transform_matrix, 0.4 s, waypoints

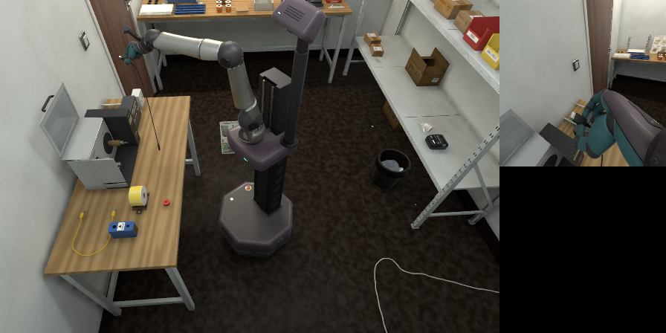R 393 -506 1338, 64 -26 -72, -37 -93 0, 7, tips 18 29 106, 18 58 107, 7 44 68, -10 41 60, -22 41 54. Base. Camera 745 831 2115, -40 -49 -77, -77 63 0
matrix: 0.671 -0.374 0.640 0.393 -0.272 -0.927 -0.257 -0.506 0.690 -0.002 -0.724 1.338; gripper: 0.007; thumb: 0.018 0.029 0.106; index: 0.018 0.058 0.107; middle: 0.007 0.044 0.068; ring: -0.010 0.041 0.060; little: -0.022 0.041 0.054
base: 0.000 0.000 0.000

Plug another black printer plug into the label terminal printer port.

matrix: 0.671 -0.374 0.640 0.393 -0.272 -0.927 -0.257 -0.506 0.689 -0.002 -0.724 1.339; gripper: 0.005; thumb: 0.017 0.031 0.106; index: 0.019 0.055 0.106; middle: 0.007 0.044 0.067; ring: -0.010 0.042 0.058
